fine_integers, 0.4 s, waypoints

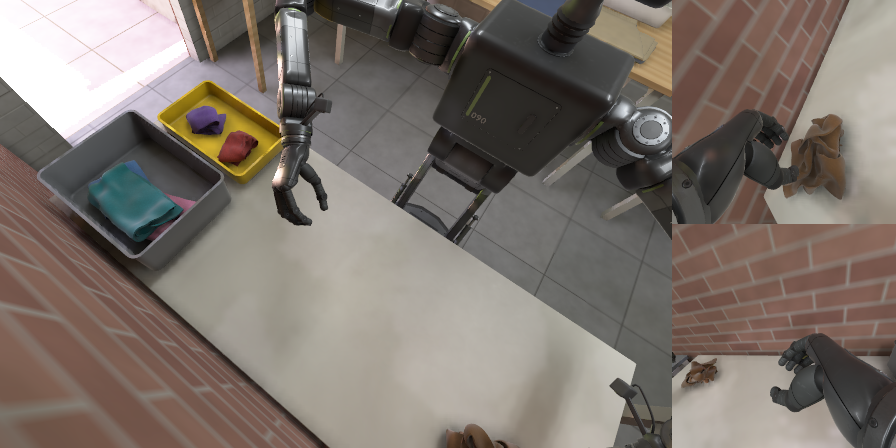R 475 -195 301, 13 78 -62, 99 -9 10, 35, tips 15 22 124, 21 72 125, 4 72 125, -13 73 122, -28 75 109. L 570 452 178, 27 5 -96, -78 59 -19, 43, tips 15 -18 124, 21 -76 125, 4 -76 125, -12 -77 122, -27 -79 109. Base. Camera 714 -11 892, -38 -20 -90, -60 80 7
47461,-19549,30072,-17582,-16860,-9547,3482,1493,2230,12415,2112,7212,12528,402,7212,12510,-1273,7275,12191,-2804,7482,10945,56989,45209,17821,-13018,25648,-1161,4286,1515,-1774,12444,2067,-7566,12542,386,-7554,12526,-1229,-7651,12156,-2728,-7861,10913,0,0,0

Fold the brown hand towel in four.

47449,-19553,30081,-17582,-16867,-9552,3391,1503,2279,12392,2082,7200,12528,399,7201,12513,-1276,7325,12194,-2795,7542,10945,58858,45524,17712,-9885,26309,-1354,3736,1520,-2322,12444,2066,-7246,12542,386,-7438,12526,-1229,-7551,12156,-2726,-7735,10912,4,40,1
